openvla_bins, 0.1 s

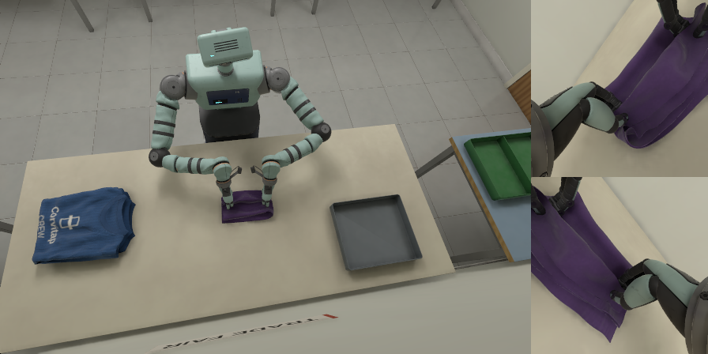R -166 118 1235, -6 41 91, 18 90 -40, 2, tips 14 36 102, 17 50 104, 3 51 104. L -2 110 1250, -6 41 91, 2 -91 41, 0, tips 14 -37 101, 17 -50 104, 3 -50 104. Base. Camera 1202, 6 -40 -92

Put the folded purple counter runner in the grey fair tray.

128 129 128 128 128 128 1 128 128 128 128 128 128 128 128 128 128 129 128 128 128 128 0 128 128 128 128 128 128 128 128 128 128 128 128
